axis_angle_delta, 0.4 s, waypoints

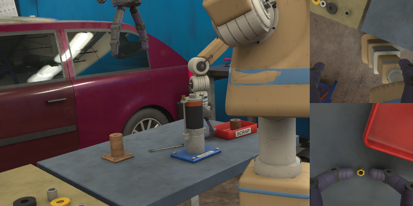R 364 -407 -2, -1 1 -100, -97 26 1, 21, tips 0 -19 130, 0 18 130. L 301 239 426, 0 0 -100, 0 -100 0, 126, tips 0 75 146, 0 -74 147. Base. Camera -159 1047 470, 44 -88 -19, -90 -43 -7

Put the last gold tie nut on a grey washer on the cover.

right position: 0.0 0.1 -0.1; rotation: -0.62 -0.78 0.08 0.6; gripper: 1.1; thumb: 0.0 0.5 0.1; index: 0.0 -0.5 0.0
left position: 0.0 0.0 0.0; rotation: -0.70 -0.72 0.00 0.1
base: 0.0 0.0 0.0
